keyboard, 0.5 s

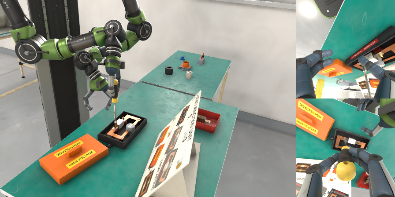R -115 459 865, 2 100 0, 7 0 100, 22, tips 0 -21 145, 12 16 146, -12 20 145. L -199 606 950, 3 91 -41, 100 0 7, 59, tips 0 39 137, 12 -38 138, -12 -37 138. Base. Camera 685, 3 49 87, 100 -6 0

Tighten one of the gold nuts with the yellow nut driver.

R> d1 s3 q61 x15 L> a1 x1
